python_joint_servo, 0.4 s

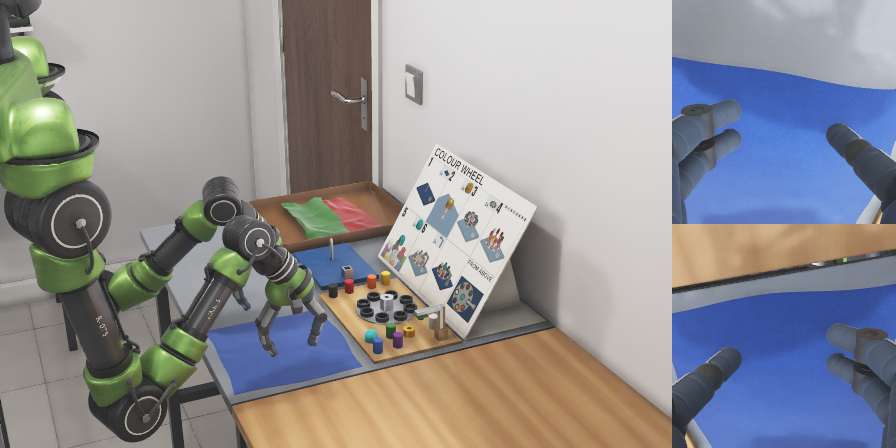R joints -21 5 130 -16 -98 -163, 466 -101 70, -1 0 -100, -100 5 1, 60, tips 0 -39 146, 12 38 147, -12 38 147. L joints -22 5 130 -15 -97 -163, 468 94 70, 0 0 -100, 100 3 0, 59, tips 0 39 146, 12 -37 147, -12 -38 147. Torso joints 507. Base. Camera 21 -1546 972, 32 86 -40, 93 -36 -2
right.servo_j([-0.374, 0.086, 2.272, -0.271, -1.707, -2.843])
right.gripper.move(0.060)
right.move_thumb(0.000, -0.039, 0.146)
right.move_index(0.012, 0.038, 0.147)
right.move_middle(-0.012, 0.038, 0.147)
left.servo_j([-0.388, 0.093, 2.261, -0.267, -1.698, -2.845])
left.gripper.move(0.059)
left.move_thumb(0.000, 0.039, 0.146)
left.move_index(0.012, -0.037, 0.147)
left.move_middle(-0.012, -0.038, 0.147)
torso.move(0.507)
base.move(0.000, 0.000, 0.000)

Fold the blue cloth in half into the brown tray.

right.servo_j([-0.359, 0.022, 2.192, -0.256, -1.565, -2.816])
left.servo_j([-0.384, 0.037, 2.173, -0.257, -1.564, -2.808])
left.gripper.move(0.060)
left.move_index(0.012, -0.038, 0.147)
